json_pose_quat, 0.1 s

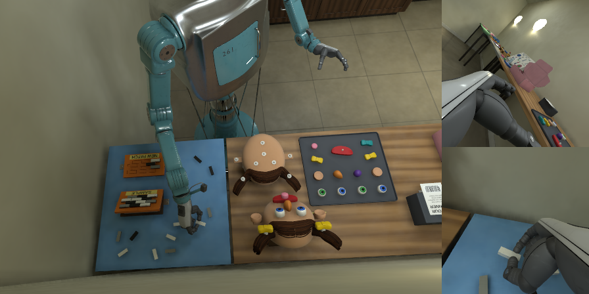R 452 -478 29, 36 22 -91, 53 -85 0, 2, tips 18 34 106, 18 58 108, 6 44 67. L 302 410 79, 77 -63 0, -63 -77 2, 96, tips 15 12 123, 21 -106 124, 4 -106 125. Base. Camera 648 -445 1114, -33 20 -92, 63 77 -6
{"right": {"position": [0.452, -0.478, 0.029], "rotation": [0.059, -0.938, -0.271, -0.208], "gripper": 0.002, "thumb": [0.018, 0.034, 0.106], "index": [0.018, 0.058, 0.108], "middle": [0.006, 0.044, 0.067]}, "left": {"position": [0.302, 0.410, 0.079], "rotation": [0.244, 0.670, -0.232, 0.662], "gripper": 0.096, "thumb": [0.015, 0.012, 0.123], "index": [0.021, -0.106, 0.124], "middle": [0.004, -0.106, 0.125]}, "base": [0.000, 0.000, 0.000]}

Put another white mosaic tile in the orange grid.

{"right": {"position": [0.413, -0.482, 0.060], "rotation": [0.065, -0.931, -0.296, -0.203], "gripper": 0.000, "thumb": [0.018, 0.036, 0.105], "index": [0.019, 0.054, 0.106], "middle": [0.006, 0.045, 0.065]}}
